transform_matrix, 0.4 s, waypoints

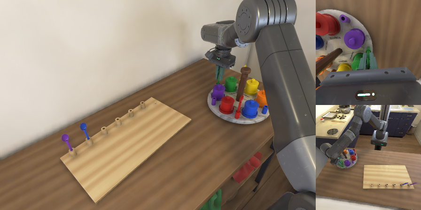R 673 -341 92, 0 0 -100, 99 15 0, 7. Base. Camera 99 313 631, 68 -36 -64, -52 -85 -7
matrix: -0.147 0.989 -0.003 0.673 0.989 0.147 0.002 -0.341 0.002 -0.003 -1.000 0.092; gripper: 0.007
base: 0.000 0.000 0.000

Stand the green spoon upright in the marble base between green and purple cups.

matrix: -0.147 0.989 -0.003 0.674 0.989 0.147 0.002 -0.341 0.002 -0.003 -1.000 0.090; gripper: 0.024
